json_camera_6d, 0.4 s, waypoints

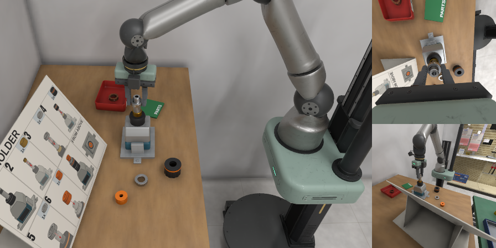R -148 -69 1064, -7 73 68, 100 8 2, 35. Camera 868, 7 -73 -68
{"arm": {"position": [-0.148, -0.069, 1.064], "rotation": [0.042, -0.678, 0.734, 0.997, 0.080, 0.016], "gripper": 0.035}}

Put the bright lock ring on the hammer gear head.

{"arm": {"position": [-0.150, -0.055, 1.076], "rotation": [0.041, -0.681, 0.731, 0.997, 0.078, 0.017], "gripper": 0.025}}
